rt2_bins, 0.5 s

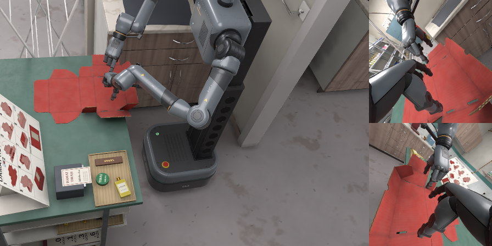R 490 -82 117, 14 7 -99, 52 84 13, 57, tips 16 -3 124, 28 96 125, 6 44 75, -13 40 66. L 522 64 111, 20 -3 -98, -8 100 -4, 51, tips 17 -1 124, 28 -92 125, 6 -44 75, -13 -40 67. Base. Camera 783 1263 1580, -31 -52 -79, -95 25 20

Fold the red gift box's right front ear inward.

0 105 106 130 143 135 64 106 128 128 128 128 128 128 128 128 128 128 128 128 139 108 66 129 110 111 121 128 128 128 128 128 128 128 128 128 128 128 128 128 128 128
